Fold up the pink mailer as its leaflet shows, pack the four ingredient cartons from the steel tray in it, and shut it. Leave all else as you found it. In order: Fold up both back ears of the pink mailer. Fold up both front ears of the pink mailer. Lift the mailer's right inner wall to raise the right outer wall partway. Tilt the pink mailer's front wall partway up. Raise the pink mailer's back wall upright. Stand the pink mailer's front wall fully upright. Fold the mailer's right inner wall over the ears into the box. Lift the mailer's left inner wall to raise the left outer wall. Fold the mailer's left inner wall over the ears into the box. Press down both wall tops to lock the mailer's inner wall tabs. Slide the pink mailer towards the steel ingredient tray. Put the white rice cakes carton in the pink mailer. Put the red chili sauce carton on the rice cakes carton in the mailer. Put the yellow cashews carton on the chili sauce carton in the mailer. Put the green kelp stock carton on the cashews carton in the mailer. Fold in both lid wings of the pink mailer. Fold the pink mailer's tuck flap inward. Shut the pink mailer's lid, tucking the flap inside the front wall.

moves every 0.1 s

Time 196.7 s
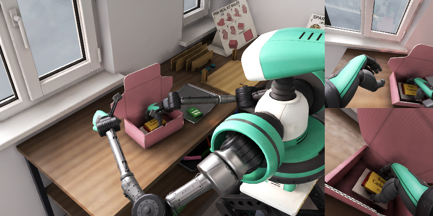C537 R493743536494600506434492574057t514507624i521579625m503579625r487578621l473575609e596705534 L456701494536567565587501451025t515473624i521433625m504433625r487432622l472430609e497688376

R501499500t500495500i500507500m500507500r500507500l500507500
Rt501494500i500511500m500511500r500511500l500515499
Rt501497500l500514499
Rt501501500i500504500m501505500
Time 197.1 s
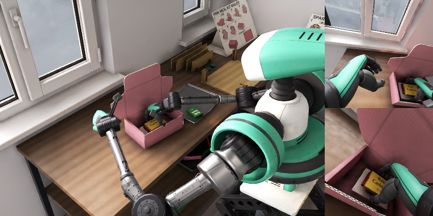C537 R493743536494600506434492574073t514501624i521589626m503589625r487589622l472591609e597705534 L456701494536567565587501451025t515473624i521433625m504433625r487432622l472430609e497688376

R500495500
R501474499500499500500e498490507
R506453500500498500500t500503500i500498500m500497500r501497500l500498501e499484513
R521454511500489500500t500503500i500499500m500499500r501496500
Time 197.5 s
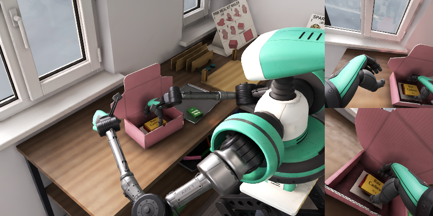C537 R494734536494600506433491574071t515504624i521590626m504590625r487590621l473590609e596702537 L455701494536567565587501451025t515473624i521433625m504433625r487432622l472430609e497688376

R539470524500480500500t500508500i500497500m500498500
R551485535500473500500t500501500i500501500m499500500r500499500
R556493538500469500500t500504500i500498500m500498500
R558497539500467499500t500499500i500498500m500498500
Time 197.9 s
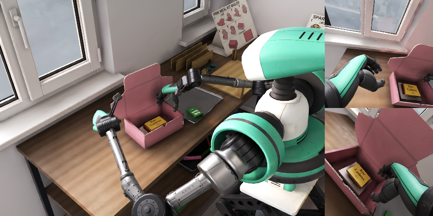C537 R512725548493600504412492546065t515508624i521589626m504588625r488587621l473589609e620698549 L456701495536567565587501451025t515473624i521433625m504433625r487432622l472430609e497688376

R557498538500467499500
R550502533500464500500
R542507527499461500500
R534511521499459500500
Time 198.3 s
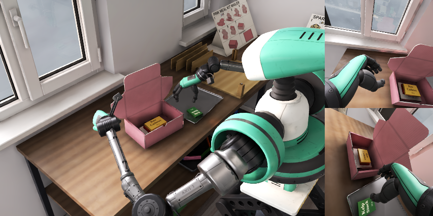C537 R533727561493600500400493497064t515508624i521586626m504587625r488587621l473589609e644689554 L456701494536567565587501451025t515473624i521433625m504433625r487432622l472430609e497688376

R527514516499459501500
R524516513500459501500
R522516511500461500500
R514509507499475500500
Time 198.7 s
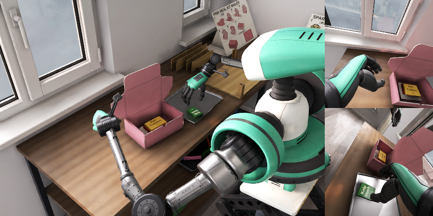C537 R544733566493600496418492443064t515508624i521586626m504587625r488587621l473589609e643689554 L456701494536567565587501451025t515473624i521433625m504433625r487432622l472430609e497688376

R506504503499490500500
hold
R500500500
R500503500
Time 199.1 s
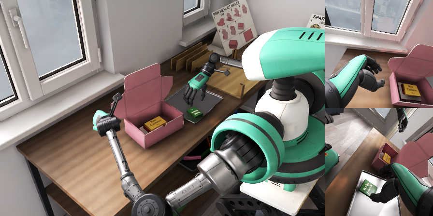C537 R545733567494600494423491436064t515508624i521586626m504587625r488587621l473589609e641690554 L456701494536567565587501451025t515473624i521433625m504433625r487432622l472430609e497688376

R501521500
R502540500500502499500
R502543499e500510495
R501532500
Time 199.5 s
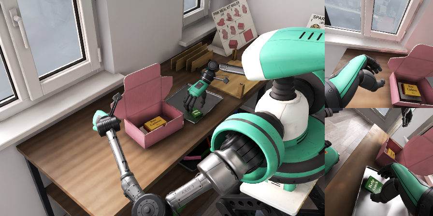C537 R546746567495600494422492438064t515508624i521586626m504587625r488587621l473589609e641694552 L456701495536567565587500451025t515473624i521433625m504433625r487432622l472430609e497688376

R500517500
hold
R501504499
Rt500506500i500495500m500494500r500494500l500496500
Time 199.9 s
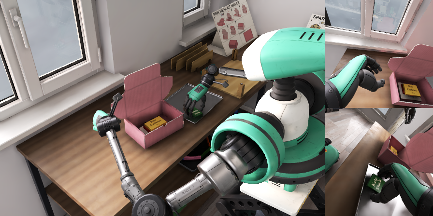C537 R546750567495600495422493437065t515507624i521586626m504587625r488587621l473589609e640694552 L456701494536567565587501451025t515473624i521433625m504433625r487432622l472430609e497688376

Rt500512500i500489500m500489500r500489500l500490500
Rt500513500i500488500m500488500r500488500l500490500
Rt500513500i500494500m500495500r500495500l499491499
Rt501511500i500495500m500495500r500495500l500497500
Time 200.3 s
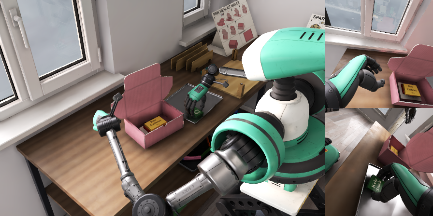C537 R546750567495600495422493438047t514513624i521575626m504576625r488575622l473577609e640694552 L456701494536567565587501451025t515473624i521433625m504433625r487432622l472430609e497688376

Rt501502500i500498500m500499500r500495500l500496500
Rt501506499i500495499m500498499l500497500
Rt501511499i500494499m500497499r500499500
Rr500499500
Rt501514499i500493499m500496500l500497500
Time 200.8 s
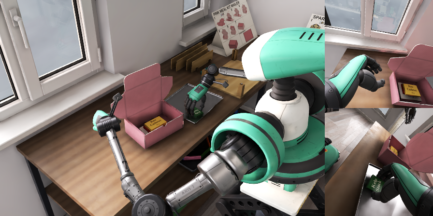C537 R546750567495600495422493437046t515513624i521574625m504574625r488573622l473572609e640694552 L456701494536567565587501451025t515473624i521433625m504433625r487432622l472430609e497688376

R500496500
R500484500m500496499
R500472500i500493499l500499500
R501468499500500501500m500495499
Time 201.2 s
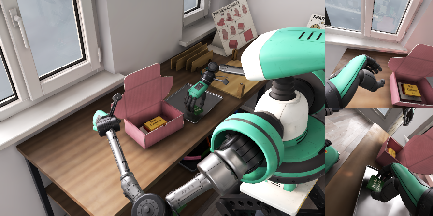C537 R546744567495600495422493437045t515514625i521574626m504574626r488572622l473570609e641693553 L455701495536567565587500451025t515473624i521433625m504433625r487432622l472430609e497688376

R501474499
R500486500
hold
hold
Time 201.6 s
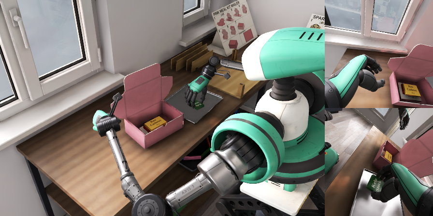C537 R546737567494600495422492438045t515514625i521574626m504574626r488572622l472569609e642691554 L456701494536567565587501451025t515473624i521433625m504433625r487432622l472430609e497688376

hold
R493487497500516500500
R485475494500532500500
R480471491500539500500
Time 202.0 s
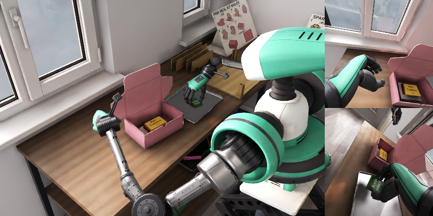C537 R543733566494600496411493456045t515514625i521574626m504574626r488572622l472569609e645689554 L456701495536567565587500451025t515473624i521433625m504433625r487432622l472430609e497688376

R476475488500539500500
R469485483500540500500
R462493478499540500500
R457497474499540501500t500513499r500499500
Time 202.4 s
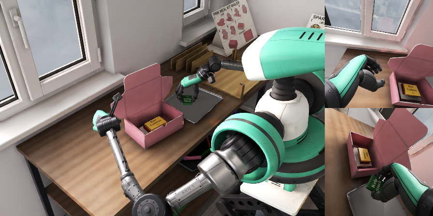C537 R531726560493600500401493510045t515514625i521574626m504574626r488572622l472569609e642689554 L456701494536567565587501451025t515473624i521433625m504433625r487432622l472430609e497688376

R454498472500539501500
R451499467500535500500
R448500463500530500500
R446502461500526500500e425510472
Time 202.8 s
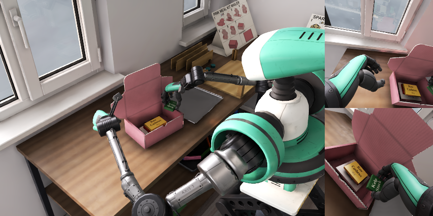C537 R511725547493600503418492556045t515514625i521574626m504574626r488572622l472569609e617698549 L456701495536567565587501451025t515473624i521433625m504433625r487432622l472430609e497688376

R448506463501522499500e430503468
R463519475501515499500e453504472
R479533489500508499500e479508480
R493537498e496510489
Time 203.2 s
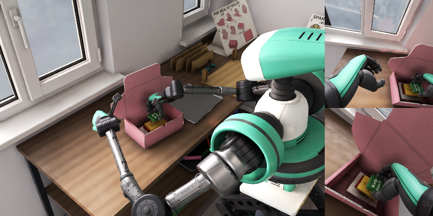C537 R494732537494600505432492573045t515514625i521574626m504574626r488572622l472569609e597700538 L455701494536567565587500451025t515473624i521433625m504433625r487432622l472430609e497688376

R499529500500501500500t499510499i499494499m500497499
R501516500t500503500i500498500m500499500
Rt500499500i500501500m500501500r500501500l500501500
Rt500499500i500501500m500502500r500502500l500502500
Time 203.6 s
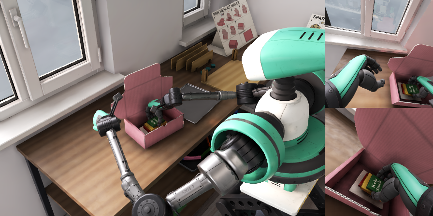C537 R494739537494600506433491574047t515513625i521574626m504574626r488573622l472570609e597702537 L456700494536567565587501451025t515473624i521433625m504433625r487432622l472430609e497688376

Rt500498500i500502500m500502500r500502500l500503500
Rt500498500i500502500m500502500r500502500l500503500
Rt500495500i500507500m500507500r500507500l500507500
Rt501490500i500510500m500511500r500512500l500516500
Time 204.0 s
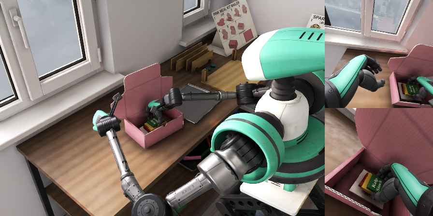C537 R494739537494600505433492574052t514511625i521578626m504578626r488577622l472574609e597702537 L456701494536567565587501451025t515473624i521433625m504433625r487432622l472430609e497688376

hold
R500500500t501497499m500504499
R501496500t500503500l500502500
R503476499t500504500
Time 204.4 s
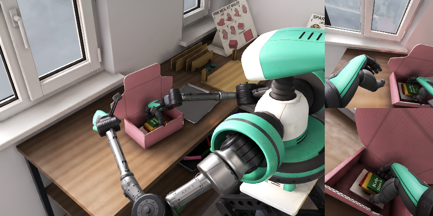C537 R494740537494600505433492574067t515504624i521586626m504586625r487587622l472589609e597703537 L456701494536567565587500451025t515473624i521433625m504433625r487432622l472430609e497688376

R508456501t500504500i500498500m500497500r500498500l500497500
R522454510t500508500i500493500m500492501r500492500l500491500
R536465521t500512500i500489500m500488500r500488500l500490500e528491524
R545475528500500500500t500512500i500489500m500488500r500488500l500490499e540493526
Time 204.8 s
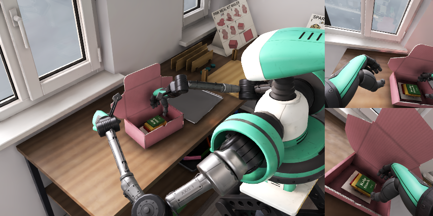C537 R502723541494600506433492574051t515513625i521579626m504579626r487579622l472580610e602699543 L455701494536567565587500451025t515473624i521433625m504433625r487432622l472430609e497688376

R547479531499500501500t500510500i500488500m500489500r500489500l500490500e546494523
R545480535495502507500t500509500i500494500m500495500r500494500l500496500e554496519
R541479538490504514500t499503500i500495500m500496500r500496500l500496500e563496515
R535479540485506522500t499504500e568496509
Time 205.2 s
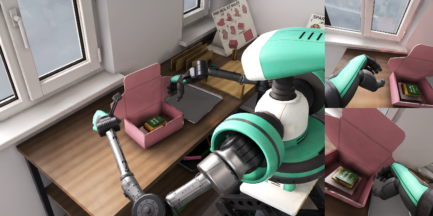C537 R520715554483599499436490576029t515524625i521569626m504569625r488569622l472572609e625697551 L456701494536567565587500451025t515473624i521433625m504433625r487432622l472430609e497688376

R529480540481508527500t500503499i500497499
R526481539479509530500t500502500i500500499
R522481538480508530500i500501500 L499499503
R509483536483507525500 L493498517500503500500
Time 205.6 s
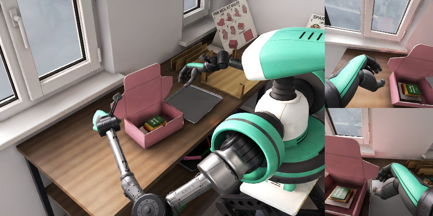C537 R529707568449584480448489585025t515526624i521567625m504567625r488568622l472570609e651695549 L456701495536567565587501451025t515473624i521433625m504433625r487432622l472430609e497688377

R493486534487506518500 L486497534500506500500
R477490529493503510500 L482497544500507500500
R469493522498501504500 L482497546499507500500
R477496511 L483496544500507500500
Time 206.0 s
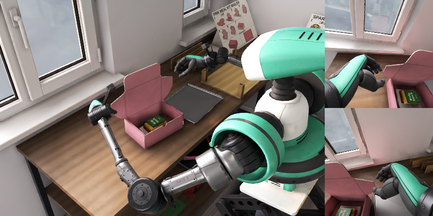C537 R524701581430566472456492589026t515526625i521568626m504567625r488568622l472570609e645697549 L451699508542567562583500444025t515473624i521433625m504433625r487432622l472430609e492691397

R491498502 L486495541500506500500
L492497526
L497498510500501501500
hold
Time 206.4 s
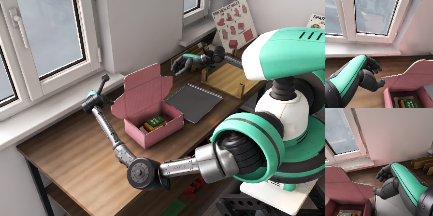C537 R520700582430566472456491589026t515526625i521568626m504567625r488568622l472570609e643698549 L446698522547567558578500437025t515473624i521433625m504433625r487432622l472430609e491689412

hold
hold
hold
R498505492500501500500 L506505503
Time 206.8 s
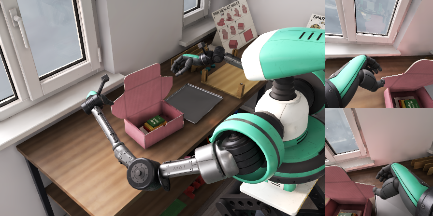C537 R520701582430566472456491589026t515526625i521568626m504567625r488568622l472570609e643698549 L446698522546567558578500438025t515473624i521433625m504433625r487432622l472430609e491689412

R494510485 L513511507
R489514483 L516515509
R487514487t500504500i500497500m500497500r500496500l500497500 L515514509t500497500i500502500m500503500r500503500l500503500
R491510493t500506500i500495500m500495500r500494500l500495500 L509508506t500495500i500505500m500505500r500506500l500505500
